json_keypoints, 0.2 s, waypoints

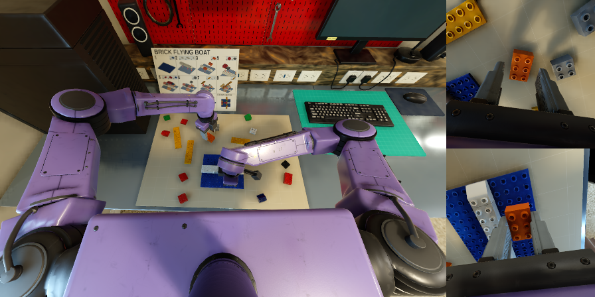R 281 -34 69, 0 -1 -100, -99 12 0, 30. L 514 61 61, 0 0 -100, 79 -61 0, 48. Base. Head -1 63. Camera 113 -1 684, 45 -1 -89, -2 -100 0
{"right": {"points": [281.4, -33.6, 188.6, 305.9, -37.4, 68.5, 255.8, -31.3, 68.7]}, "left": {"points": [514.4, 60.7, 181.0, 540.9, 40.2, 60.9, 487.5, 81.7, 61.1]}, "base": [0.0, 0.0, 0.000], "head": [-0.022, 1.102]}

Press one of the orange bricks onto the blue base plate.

{"right": {"points": [271.3, -24.3, 170.5, 291.3, -25.6, 50.5, 250.9, -22.8, 50.6]}, "left": {"points": [514.6, 60.3, 181.1, 541.0, 39.8, 61.0, 487.6, 81.3, 61.2]}, "head": [-0.022, 1.100]}
